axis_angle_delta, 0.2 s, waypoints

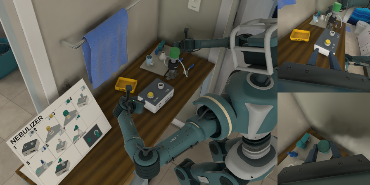R 692 -195 58, 74 -28 -61, -35 -94 0, 39. L 406 304 134, 41 -74 -54, -87 -49 1, 34. Base. Camera -343 854 1196, 55 -40 -74, -58 -81 1

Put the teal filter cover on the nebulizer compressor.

right position: -0.6 0.9 4.7; rotation: -0.02 0.01 1.00 1.8; gripper: 3.0
left position: 0.0 0.0 0.0
base: 0.0 0.0 0.0
